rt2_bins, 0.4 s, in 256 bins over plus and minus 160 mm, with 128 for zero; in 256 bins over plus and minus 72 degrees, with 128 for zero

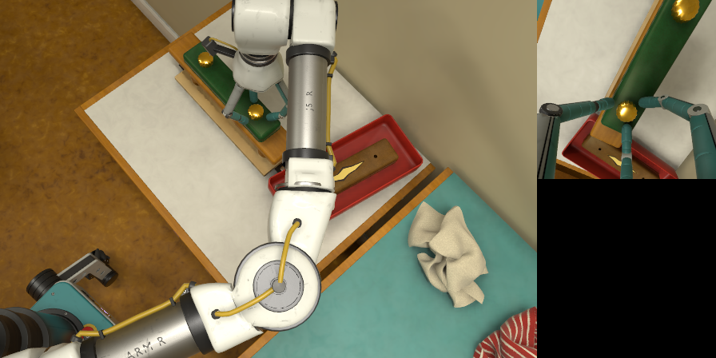R 653 -135 139, 0 1 -100, 98 -18 0, 40, tips 0 -26 200, 23 13 199, -23 13 200. Camera 314 -411 1018, 27 18 -94, 64 -76 3

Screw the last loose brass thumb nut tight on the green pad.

0 128 128 128 128 128 163 242 128 139 125 115 121 123 141 120 123
